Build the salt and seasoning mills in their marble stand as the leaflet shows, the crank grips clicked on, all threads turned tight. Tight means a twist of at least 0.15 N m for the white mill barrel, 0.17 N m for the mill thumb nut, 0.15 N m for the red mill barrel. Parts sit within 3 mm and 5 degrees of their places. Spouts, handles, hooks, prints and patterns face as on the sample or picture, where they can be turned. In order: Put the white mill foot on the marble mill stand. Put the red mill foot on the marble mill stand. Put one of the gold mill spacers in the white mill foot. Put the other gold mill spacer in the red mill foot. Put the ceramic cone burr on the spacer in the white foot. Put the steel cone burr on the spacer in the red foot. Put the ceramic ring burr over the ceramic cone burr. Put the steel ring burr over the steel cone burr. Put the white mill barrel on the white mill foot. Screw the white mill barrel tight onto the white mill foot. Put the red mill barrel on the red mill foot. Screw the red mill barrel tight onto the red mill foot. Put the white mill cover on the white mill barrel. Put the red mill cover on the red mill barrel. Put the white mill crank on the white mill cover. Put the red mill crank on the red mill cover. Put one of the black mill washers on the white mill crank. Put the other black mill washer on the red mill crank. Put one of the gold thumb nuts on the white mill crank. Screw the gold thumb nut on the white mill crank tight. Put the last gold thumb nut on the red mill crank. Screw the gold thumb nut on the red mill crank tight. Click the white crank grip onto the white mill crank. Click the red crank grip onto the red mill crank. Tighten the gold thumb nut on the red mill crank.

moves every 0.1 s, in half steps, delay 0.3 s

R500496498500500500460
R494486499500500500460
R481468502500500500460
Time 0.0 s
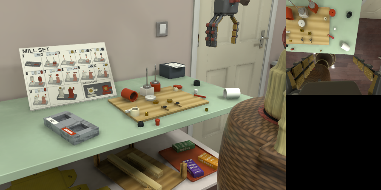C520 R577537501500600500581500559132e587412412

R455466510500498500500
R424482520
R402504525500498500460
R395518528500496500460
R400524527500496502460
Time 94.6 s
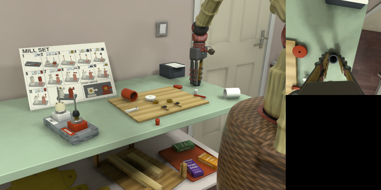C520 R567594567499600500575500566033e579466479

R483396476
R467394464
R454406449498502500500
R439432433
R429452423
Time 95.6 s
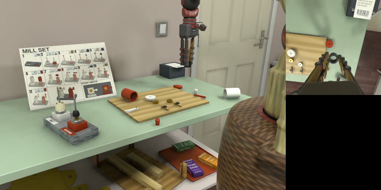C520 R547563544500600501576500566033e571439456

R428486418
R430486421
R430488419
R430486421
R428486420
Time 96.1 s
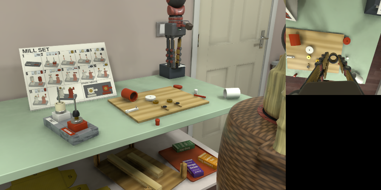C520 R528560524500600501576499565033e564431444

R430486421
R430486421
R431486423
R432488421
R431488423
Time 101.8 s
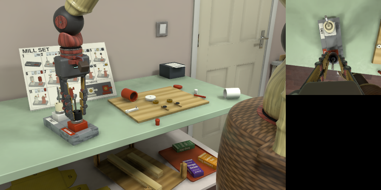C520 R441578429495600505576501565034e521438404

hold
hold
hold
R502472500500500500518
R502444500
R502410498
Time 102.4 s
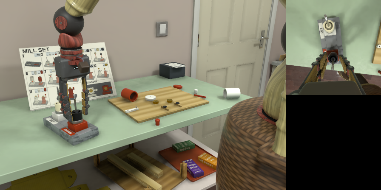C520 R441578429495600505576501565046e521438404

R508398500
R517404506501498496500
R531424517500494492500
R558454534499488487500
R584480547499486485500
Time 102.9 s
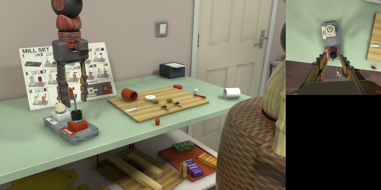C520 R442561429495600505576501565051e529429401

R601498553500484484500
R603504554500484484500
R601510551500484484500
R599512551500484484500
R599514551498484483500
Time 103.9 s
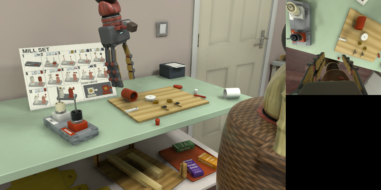C520 R486558454519598504555486582064e544423410

R597512552497486485500
R597512552495484485500
R599512553496484483500
R599514553496486483500
R597514550496486483500
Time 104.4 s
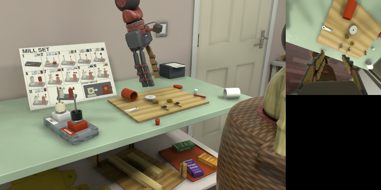C520 R510561468531595504541483589064e549424417

R597514550495486485500
R599512553493484484500
R599512553493486484500
R596512554494486482500
R596514554494486482500
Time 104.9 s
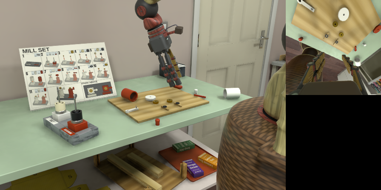C520 R532565480542591503529483594064e553426425

R598514555493484484500
R603514554493486484500
R603514554493486484500
R603514554492486482500
R602512556492486482500
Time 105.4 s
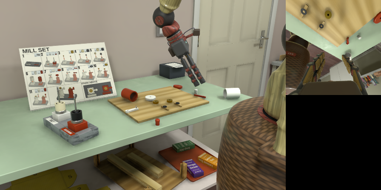C520 R556569494554584503515487598064e558430436

R600514555491486484500
R593514552491488486500
R582514545493488486500
R560518532494490488500
R538522521496492491500
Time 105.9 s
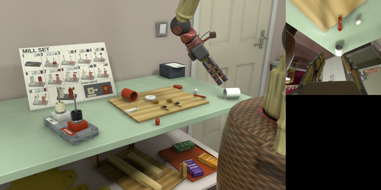C520 R584573509565576502501496600064e564437448

R518518510497496493500
R506512501
R500504500
hold
hold
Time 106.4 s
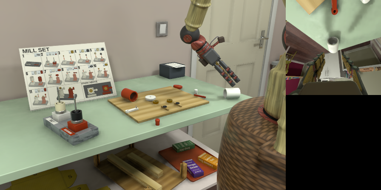C520 R594578515570571502496500600064e566443455

hold
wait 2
R499496496
R497496493
hold
hold
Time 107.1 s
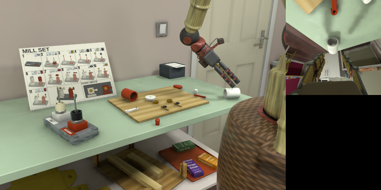C520 R593578515570571503496500600064e565443455

hold
R500516498500498500500
R500534498
R501546496
R501544496
R501538496
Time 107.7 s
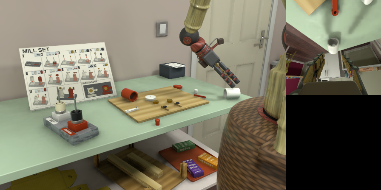C520 R593582514570571503495500600064e565445457

R501532496
R500522498
R501514496
R500504498
Re491506512
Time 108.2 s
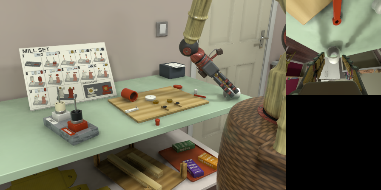C520 R593591514570571503495500600064e563452461

hold
hold
R498496498500500498479
hold
hold
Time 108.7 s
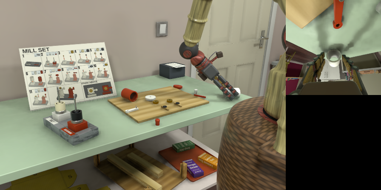C520 R593593514570571503495500600064e563452462

hold
hold
hold
hold
hold
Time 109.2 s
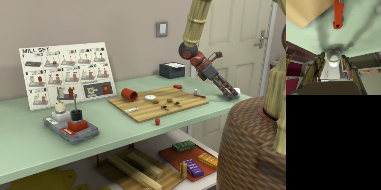C520 R593593514571570503495500600055e562453462

hold
R500498498500500500495
hold
hold
hold
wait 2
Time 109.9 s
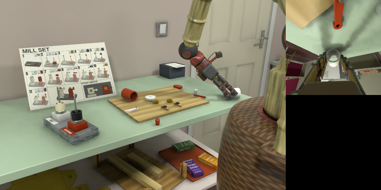C520 R593593514571570503495500600047e562453462

hold
R500472498495498503500
R497444497490496508500
R489410493483492513500
R478394487478490516500
R459390483476490517500
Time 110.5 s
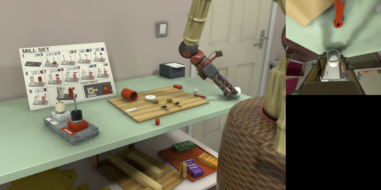C520 R592586514568573502493504600047e564448460

R440400476474490517500
R419424469474488517500
R404446464473488519500
R392466459473488519500
R389476457475488519500
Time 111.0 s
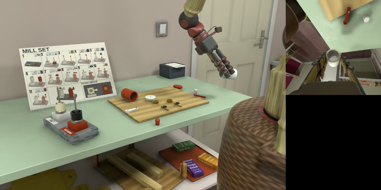C520 R581564510558581493482521596047e567432446

R391484457477488519500
R395486458477488521500
R396488460477488521500
R396486460479488522500
R396488460479488520500
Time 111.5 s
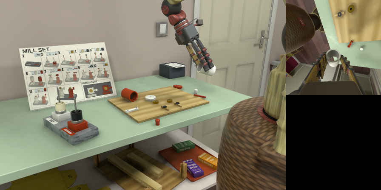C520 R554559500546587482467536587047e560429442

R396486460481488520500
R396486460481488522500
R396486460480488524500
R398486461480488524500
R398486461483488523500
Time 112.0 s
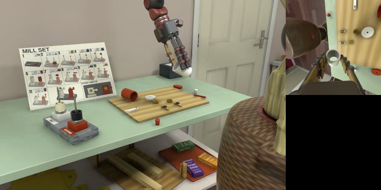C520 R527556490534589471451543576047e552431440

R398486461483486523500
R398486461482486525500
R398486461482488525500
R398486461484488525500
R398486463484488525500
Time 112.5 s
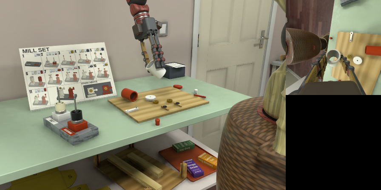C520 R498552479520589459432542560047e544434439

R398486461486488526500
R398486461486488528500
R398486461486488528500
R398486461486488528500
R398486461486490526500
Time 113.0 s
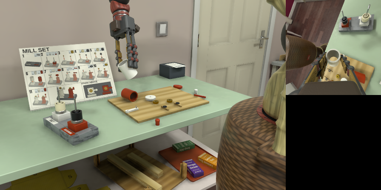C520 R474550470508587451420534548047e535438439

R396486460488490528500
R394484460487488530500
R394484460487488530500
R394486460488490528500
R404492462490492528500
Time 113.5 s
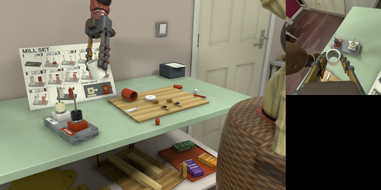C520 R448547461494581441409520536047e526446439

R417500467490492526500
R440522476493494521500
R461546483495496513500
R480566489496500507500
R491572494
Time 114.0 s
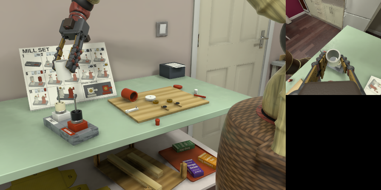C520 R424548452483573434404501526047e516456439

R498560498500500502500
R502544498
R504524499
R504510499
R502500498
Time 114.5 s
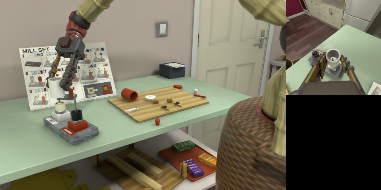C520 R421563451481571433403499526047e511466442

hold
hold
hold
hold
hold
R506494501
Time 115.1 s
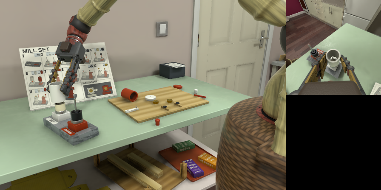C520 R421565451481572433403499526047e511467442

R508494502
hold
hold
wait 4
R505508497
R505522497
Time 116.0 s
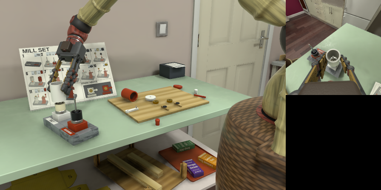C520 R422565451481572433403499526047e511466442

R505532497498500500500
R502530498
R504530499
R504526499
R504520499
R504514499
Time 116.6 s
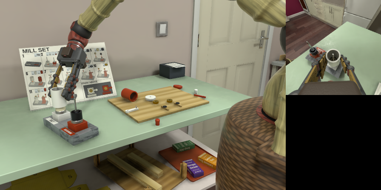C520 R422572451482571432403500526047e510471443

R502506498
R502500498
hold
hold
R504470499
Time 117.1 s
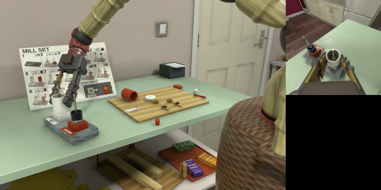C520 R422576451482571432403500526047e509473444

R504440499
R502404500
R504388499
R504386499500500500500
R504400499502500500500
R510424500510498502500
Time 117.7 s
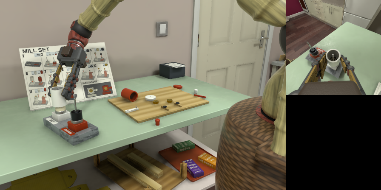C520 R422561451481571433404500526047e512464441

R518446500520496504500
R531476501528494504500
R541500501534494505500
R545518502536494504500
R543524501536494504500
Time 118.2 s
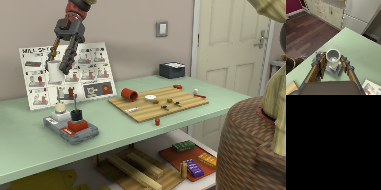C520 R425544451481579441403494524047e519450435

R540526503536492504500
R538528502536492502500
R538528502536492502500
R538528502536492502500
R538528502536492502500
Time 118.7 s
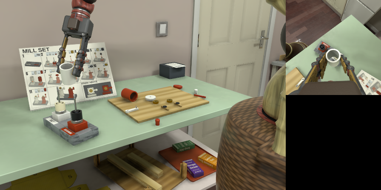C520 R434550452480591464403484516047e528437424

R538528502537492500500
R538528502537494500500
R538528502537494500500
R538528504537492498500
R538528504535492498500
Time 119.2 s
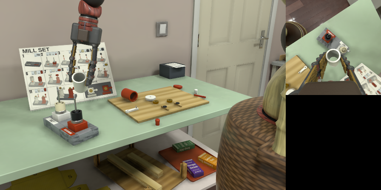C520 R444559453479598496402479502047e534430414

R536528504535492498500
R536530504537494498500
R534532502538494496500e485514476
R533534501538494496500
R528538504540494495500
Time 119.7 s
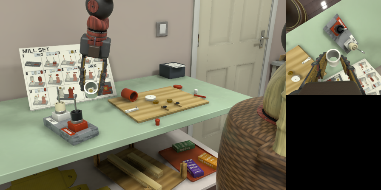C520 R451567454479595522402481490047e536428407

R526542504540494495500
R521542505542494495500
R520542504540494495500
R515544505536494496500
R511546505528496496500
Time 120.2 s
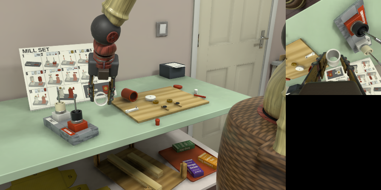C520 R459578454481582554403492478047e534438399

R510544502517498498500
R508538502508500500500
R506524501
R504512501
hold
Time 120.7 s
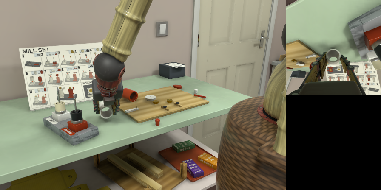C520 R461591455482570569404500474047e527451396

hold
hold
hold
hold
R502498500
hold
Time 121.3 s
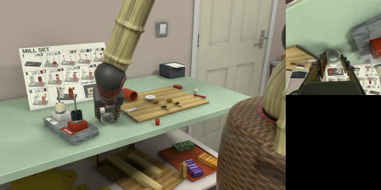C520 R461593455482570569403500474047e526453397

hold
R504498501500500500518
hold
hold
hold
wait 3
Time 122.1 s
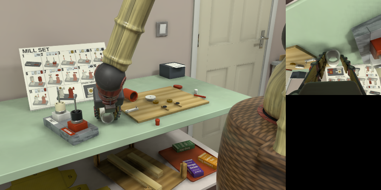C520 R461593455482570569403500474057e526453397

hold
R502498502484500497500
R501498504471500493500
R500496508463500492500
R503498507461500489500
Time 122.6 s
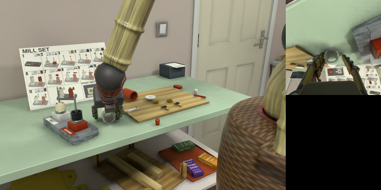C520 R461593455482571568403500474065e526452398

R501498504461500489500
R501498504461500489500
R501498504461500491500
R501496504463500492500
R503498505463500490500
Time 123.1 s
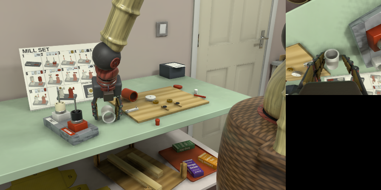C520 R461593457490591540403501474065e523443409

R503498503463500490500
R502498502463500492500
R500496502463500492500
R502496502463500492500
R500496502463500492500
